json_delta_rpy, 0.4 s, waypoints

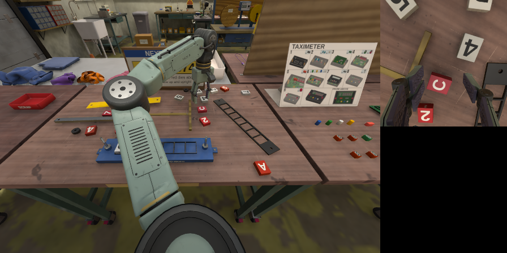R 808 -56 60, 0 0 -100, 44 -90 0, 64. Base. Head 0 45. Camera 237 0 421, 71 0 -71, 0 -100 0

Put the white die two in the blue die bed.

{"arm": {"position": {"x": 0.1, "y": 0.0, "z": 0.0}}, "base": {"forward": 31.7, "left": -32.8, "turn_left": 0.0}}
